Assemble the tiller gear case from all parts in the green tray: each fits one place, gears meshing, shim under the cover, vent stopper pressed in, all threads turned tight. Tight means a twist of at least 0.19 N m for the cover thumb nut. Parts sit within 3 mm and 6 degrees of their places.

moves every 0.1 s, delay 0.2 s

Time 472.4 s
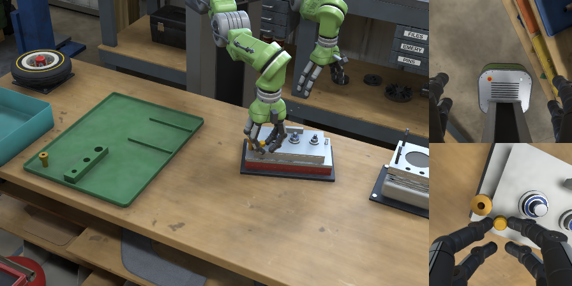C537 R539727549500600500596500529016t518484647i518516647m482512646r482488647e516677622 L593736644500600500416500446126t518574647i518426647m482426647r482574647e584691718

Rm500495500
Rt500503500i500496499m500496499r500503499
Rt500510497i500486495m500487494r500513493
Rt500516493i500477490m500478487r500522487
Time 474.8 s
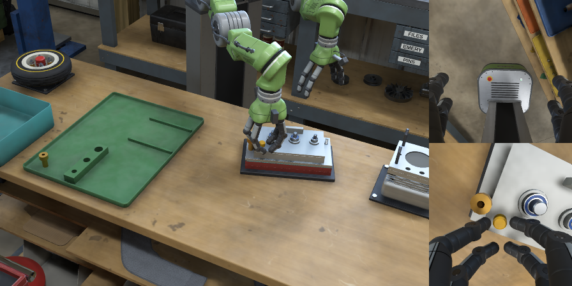C537 R539727549500600500596500529025t518480647i518521646m482514646r482488646e516677622 L593736644500600500416500446126t518574647i518426647m482426647r482574647e584691718

hold
Rt500501500
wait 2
R500491502
R498483502
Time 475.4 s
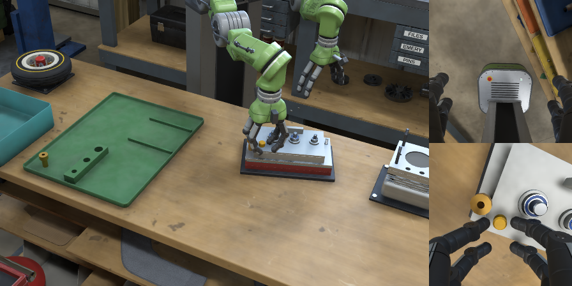C537 R539727549500600500596500529025t518480646i518521646m482520646r482480646e516677622 L593736644500600500416500446126t518574647i518426647m482426647r482574647e584691718

R488482500499504500500
R476487498498508499500t500498500i500502500m500503500r500498500
R463493496497511499500
R453497494496514499500
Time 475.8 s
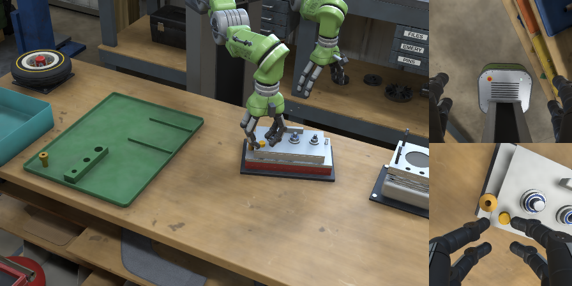C537 R536722549500600499597500525025t518480646i518521646m482520646r482480646e516675622 L593736644500600500416500446126t518574647i518426647m482426647r482574647e584691718

R448499494496516500500
R445499494496517500500
R445499494496516500500
R445500494496516501500
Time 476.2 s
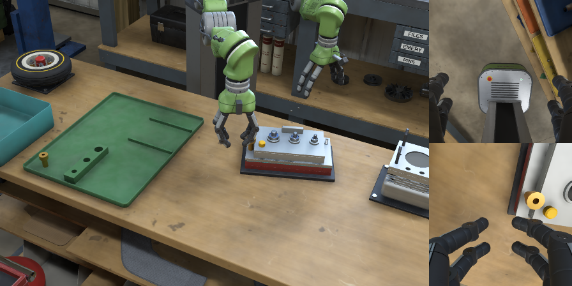C537 R516721547501600493600499505029t518478646i518522646m482523646r482478646e508678625 L592736644500600500416500446126t518574647i518426647m482426647r482574647e584691718

R445499495496516501500
R444499495495516501500
R444499496495515501500
R444499496496515502500
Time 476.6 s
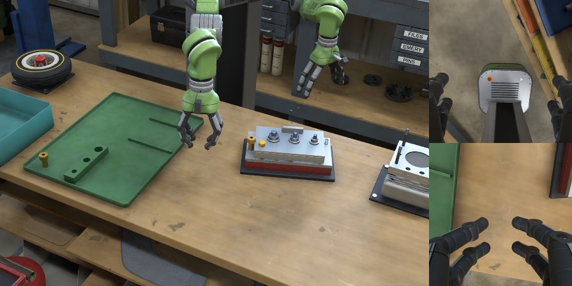C537 R496721544499599488599499485029t518478646i518522646m482523646r482478646e499681626 L593736644500600500416500446126t518574647i518426647m482426647r482574647e584691718

R445499497496515502500
R445499498496515502500
R445499498496514502500
R445499499496514502500
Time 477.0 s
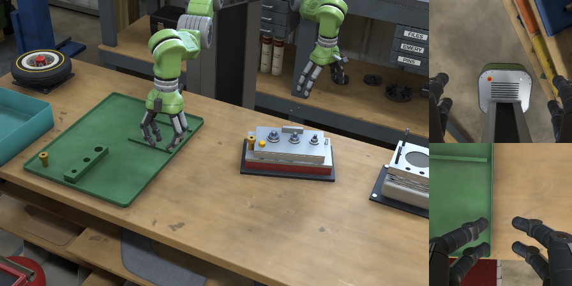C537 R469721543494598483592499461029t518478646i518522646m482523646r482478646e490682626 L592736644500600500416500446126t518574647i518426647m482426647r482574647e584691718

R444499500496514503500
R445499500497514503500
R445499501497514503500
R445498502497514503500
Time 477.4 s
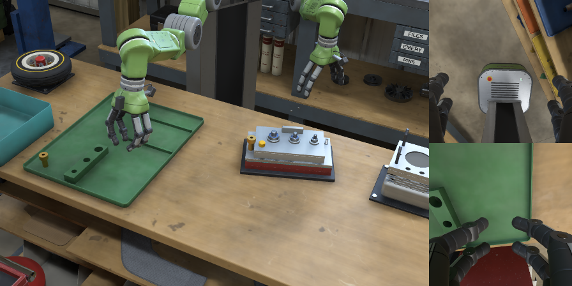C537 R446721543487597480582499443029t518478646i518522646m482523646r482478646e482682625 L592736644500600500416500446126t518574647i518426647m482426647r482574647e584691718

R445499503497514503500
R445498503497514503500
R445499504496514504500
R445499505497514504500
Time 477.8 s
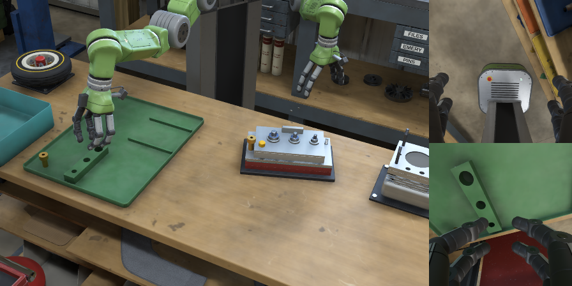C537 R425721543481596480571500429029t518478646i518522646m482523646r482478646e472678623 L592736644500600500416500446126t518574647i518426647m482426647r482574647e584691718

R445500506497513504500
R447500506497513504500
R456505507498511503500
R467509505498508502500
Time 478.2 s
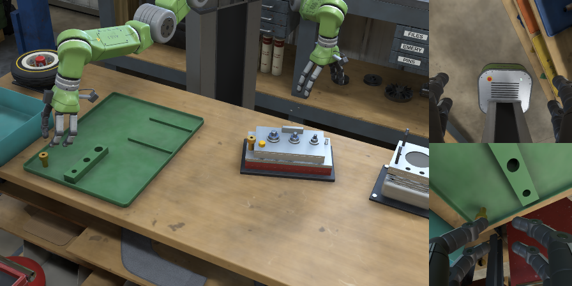C537 R401721546472594481556500417029t518478646i518522646m482523646r482478646e462673620 L592736644500600500416500446126t518574647i518426647m482426647r482574647e584691718

R481512504499505502500
R492511502
R499506502
hold
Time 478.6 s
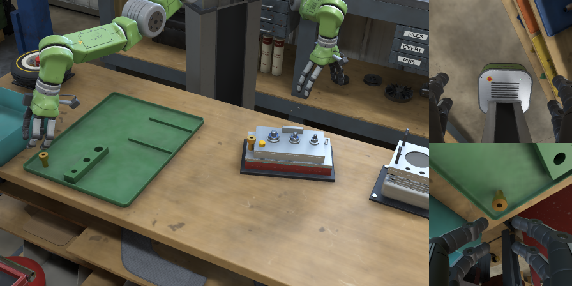C537 R386726548467593484544500410029t518478646i518522646m482523646r482478646e455668619 L592736644500600500416500446126t518574647i518426647m482426647r482574647e584691718

hold
R500499501
hold
hold
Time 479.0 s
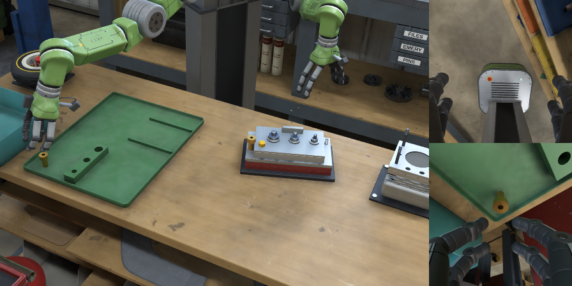C537 R386727548467593483544500410029t518478646i518522646m482523646r482478646e455668619 L593736644500600500416500446126t518574647i518426647m482426647r482574647e584691718

hold
hold
R502498502
hold
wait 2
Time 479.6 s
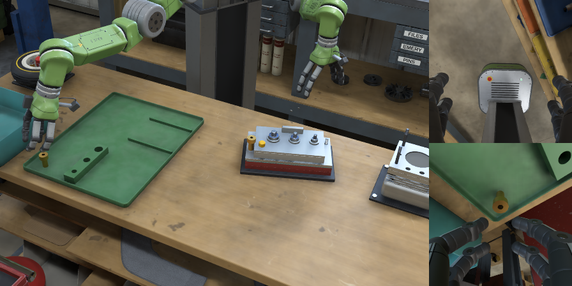C537 R386727548467593483544500410029t518478646i518522646m482523646r482478646e455668619 L593736644500600500416500446126t518574647i518426647m482426647r482574647e584691718

R500505501
R500511501
R500515501
R500515501
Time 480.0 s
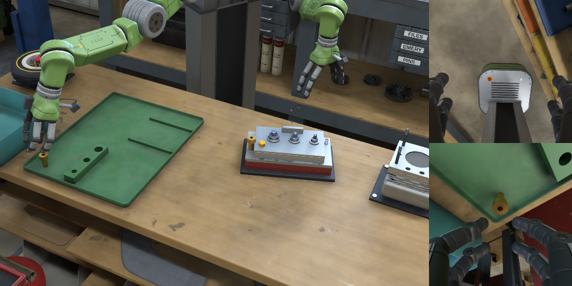C537 R386729548467593484544500410029t518478646i518522646m482523646r482478646e455668619 L593736644500600500416500446126t518574647i518426647m482426647r482574647e584691718

R500512501
R501510502
R501508502
R501505502
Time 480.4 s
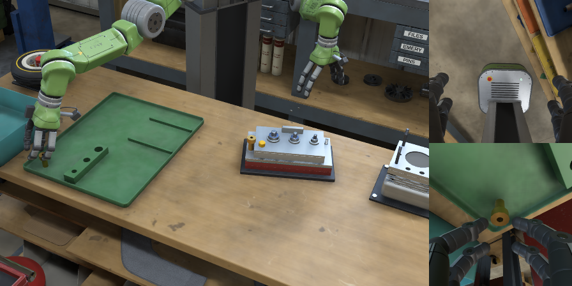C537 R386735548467593484544500410029t518478646i518522646m482523646r482478646e455668618 L592736644500600500416500446126t518574647i518426647m482426647r482574647e584691718

R500501501
hold
hold
Rt500502500i500498500m500498500r500502500
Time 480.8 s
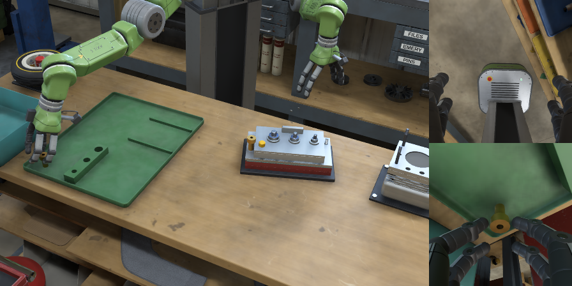C537 R386737548467593483544500410029t518478646i518522646m482523646r482478646e455668618 L593736644500600500416500446126t518574647i518426647m482426647r482574647e584691718

Rt500504500i500495500m500496500r500504500
Rt500504500
Rt500504500i500495500m500496500r500504500
Rt500499500i500499500m500496500r500504500
Ri500500499m500496500r500504500
Rm500496501r500504501
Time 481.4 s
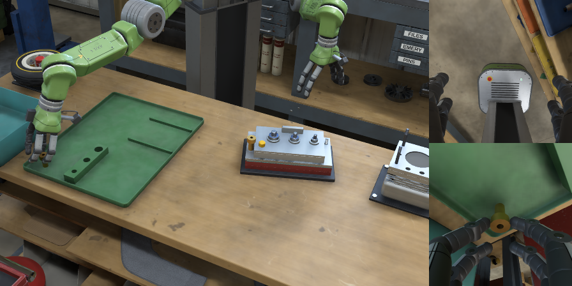C537 R386737548467593483544500410023t518481647i518519647m482519646r482482646e455668618 L593736644500600500416500446126t518574647i518426647m482426647r482574647e584691718

Rm500496500r500504500
Rm500495500r500505500
Ri500501501m500494500r500506500
Rm500495500
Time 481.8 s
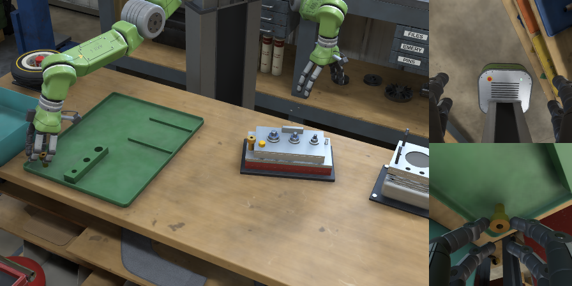C537 R386737548467593483544500410024t518479647i518519646m482515647r482486647e455668618 L592736644500600500416500446126t518574647i518426647m482426647r482574647e584691718

Rm500495500r500505500
Rm500494500r500505500
Rt500504499i500494498m500495498r500505498
Rt500509497i500486495m500489494r500511494
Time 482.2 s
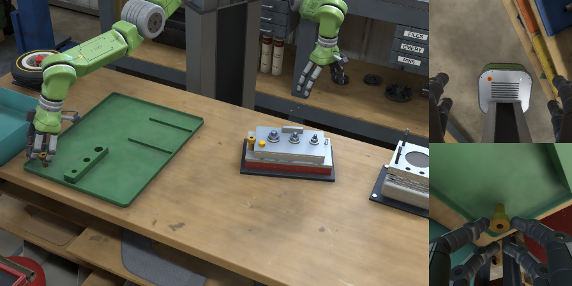C537 R386737548467593483544500410025t518479647i518521647m482509647r482491647e455668618 L592736644500600500416500446126t518574647i518426647m482426647r482574647e584691718

Rt500501500i500495500m500497499r500503499
Rt500503499i500495499m500493498r500507498
Rt500508497i500489496m500487494r500513494
Rt500513495i500482492m500480490r500519490
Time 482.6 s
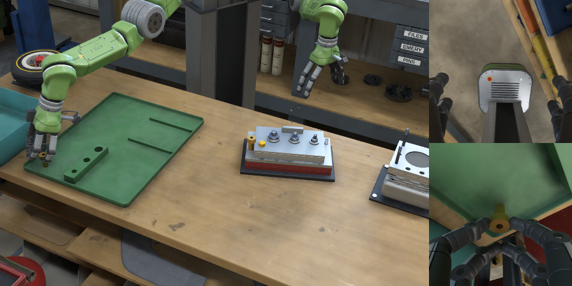C537 R386737548467593483544500410021t518481646i518518646m482506646r482494646e455668618 L592736644500600500416500446126t518574647i518426647m482426647r482574647e584691718

Ri500483493m500481490
hold
hold
R501496502
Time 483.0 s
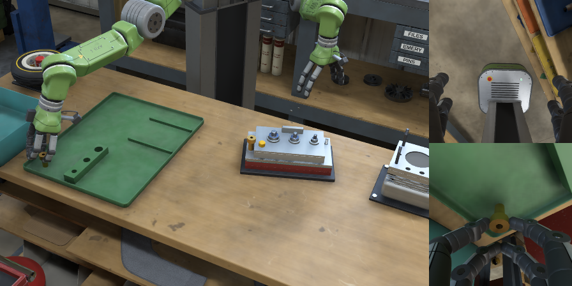C537 R386737548467593483544500410019t518482646i518517646m482505646r482495646e455668618 L592736644500600500416500446126t518574647i518426647m482426647r482574647e584691718

R501493502
R501491502
R500490502
R500488502
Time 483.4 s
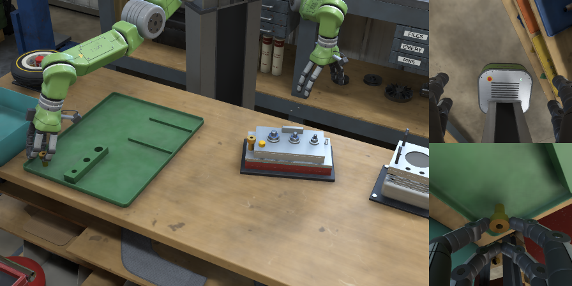C537 R386736548467593483544500410019t518482646i518517646m482505646r482495646e455669618 L592736644500600500416500446126t518574647i518426647m482426647r482574647e584691718

R500485501
R501481501
R502478502
R505473503
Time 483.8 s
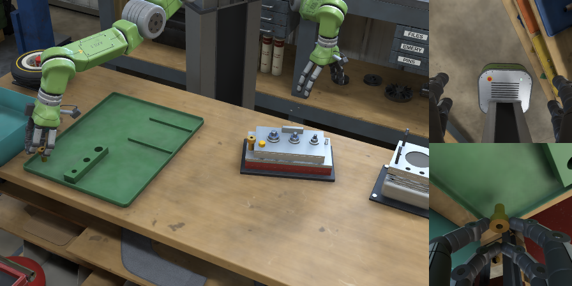C537 R386732548467593483544500410019t518482646i518517646m482505646r482495646e455669619 L592736644500600500416500446126t518574647i518426647m482426647r482574647e584691718

R510469503
R519464503
R530464505
R542468506500499500500
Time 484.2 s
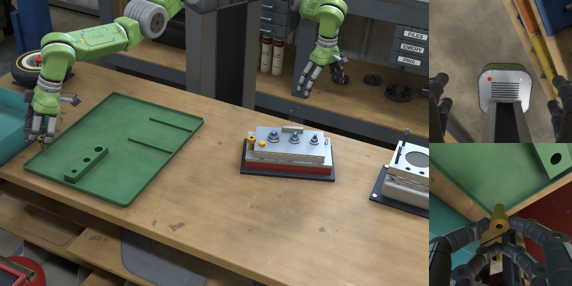C537 R388722548467593483544500410019t518482646i518517646m482505646r482495646e456669620 L592736644500600500416500446126t518574647i518426647m482426647r482574647e584691718

R549477507
R554487507
R555494507501499499500
R556499507
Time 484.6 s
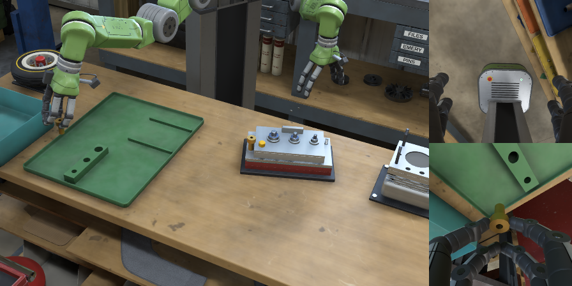C537 R401710549466592482545499411019t518482646i518517646m482505646r482495646e465674622 L592736644500600500416500446126t518574647i518426647m482426647r482574647e584691718

R556500507501499500500
R556500507501499500500
R556499507
R556500507501499499500
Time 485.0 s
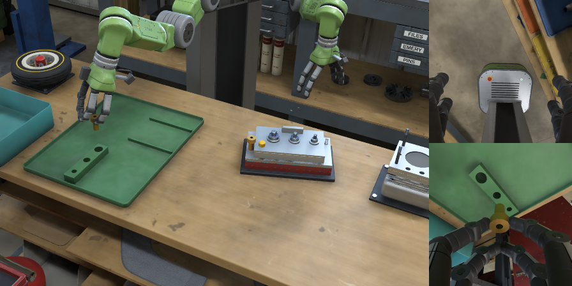C537 R423708551467592482546499411019t518482646i518517646m482505646r482495646e477681627 L593736644500600500416500446126t518574647i518426647m482426647r482574647e584691718

R556500507
R556500508
R556500508500499499500
R556500508
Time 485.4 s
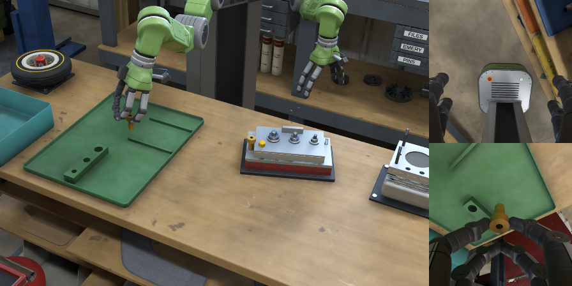C537 R449708553467592482548500412019t518482646i518517646m482505646r482495646e488684631 L593736644500600500416500446126t518574647i518426647m482426647r482574647e584691718

R556499507501499500500
R557499507501499500500
R556499507
R556500508500499499500
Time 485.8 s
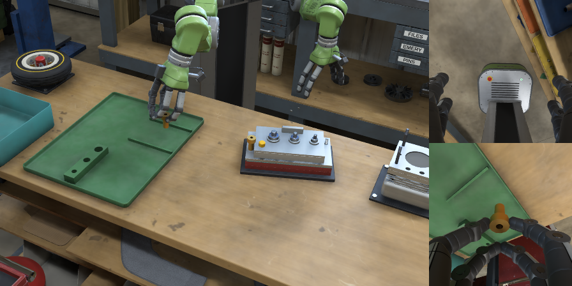C537 R472708555467593481549500413019t518482646i518517646m482505646r482495646e497686634 L593736644500600500416500446126t518574647i518426647m482426647r482574647e584691718

R555499508500498499500
R555500508
R555499507501499500500
R556499507
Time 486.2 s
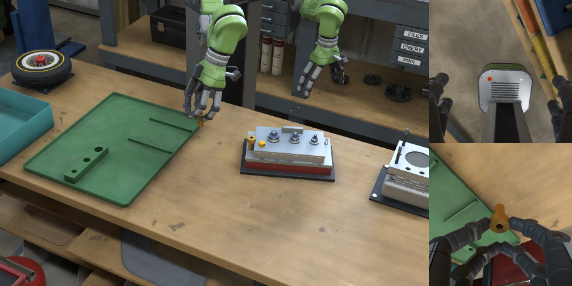C537 R496708557468593481550500414019t518482646i518517646m482505646r482495646e506686636 L593736644500600500416500446126t518574647i518426647m482426647r482574647e584691718

R556499507500499499500
R555499508500498499500
R554499508
R554499508
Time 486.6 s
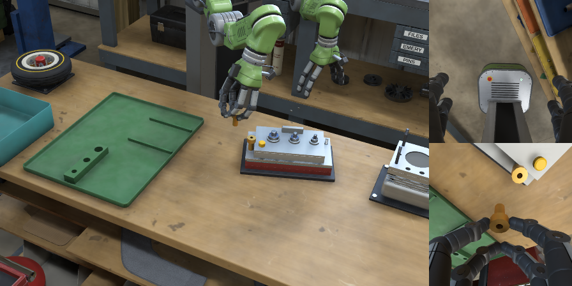C537 R519708558467593481551500414019t518482646i518517646m482505646r482495646e515683635 L593736644500600500416500446126t518574647i518426647m482426647r482574647e584691718

R555499507500499499500
R555499507
R555499508500498499500
R555498508
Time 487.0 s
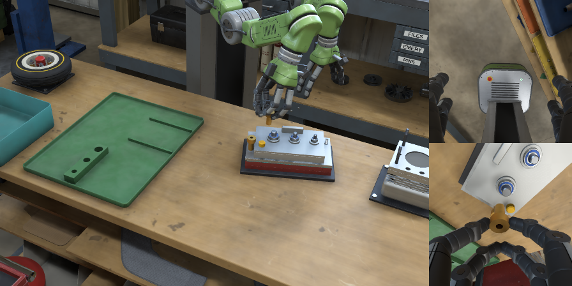C537 R542708560468593481553501415019t518482646i518517646m482505646r482495646e525680633 L593736644500600500416500446126t518574647i518426647m482426647r482574647e584691718

R554499507
R553503507499499499500
R550509507499498499500
R536517505
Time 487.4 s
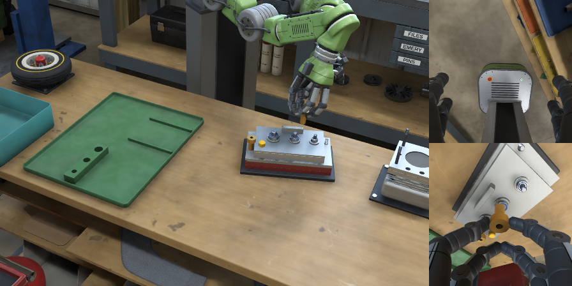C537 R562708562468593480554501416019t518482646i518517646m482505646r482495646e538675630 L593736644500600500416500446126t518574647i518426647m482426647r482574647e584691718

R519524503
R506523502
R500516501
R498508501
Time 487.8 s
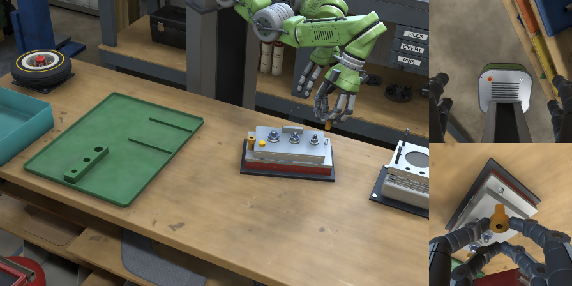C537 R581713563468592480555501416019t518482646i518517646m482505646r482495646e547675629 L593736644500600500416500446126t518574647i518426647m482426647r482574647e584691718

hold
hold
R499499500
hold
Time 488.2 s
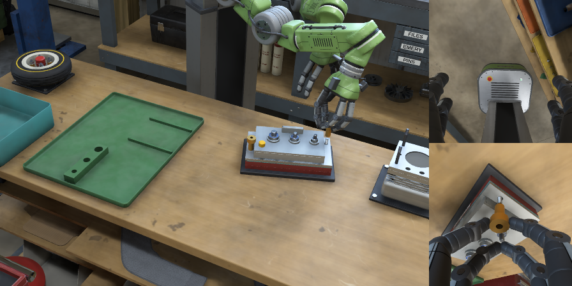C537 R582720564469593479555500417019t518482646i518517646m482505646r482495646e547677630 L593736644500600500416500446126t518574647i518426647m482426647r482574647e584691718

R499501499
R499504499501500500500
R499505499
R499505500
